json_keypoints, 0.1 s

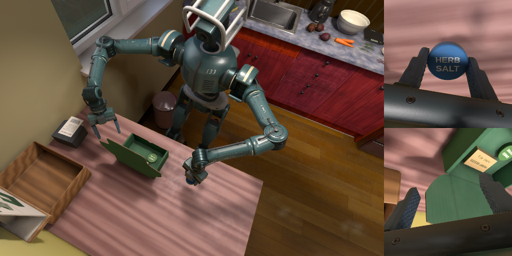R 553 -231 169, 26 40 -88, -79 61 4, 84. L 505 221 110, 12 -2 -99, 25 97 1, 52. Base. Camera 798 298 1047, -49 -20 -85, -52 85 9
{"right": {"points": [521.0, -278.5, 274.0, 593.9, -262.3, 166.7, 511.4, -198.9, 170.7]}, "left": {"points": [491.1, 222.9, 229.3, 514.4, 255.4, 110.6, 496.3, 185.7, 109.8]}, "base": [0.0, 0.0, 0.000]}

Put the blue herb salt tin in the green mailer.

{"right": {"points": [548.1, -305.5, 282.2, 622.1, -265.3, 182.9, 529.6, -224.6, 181.9]}, "left": {"points": [486.9, 173.8, 236.4, 512.8, 204.6, 118.1, 496.0, 137.1, 117.3]}}
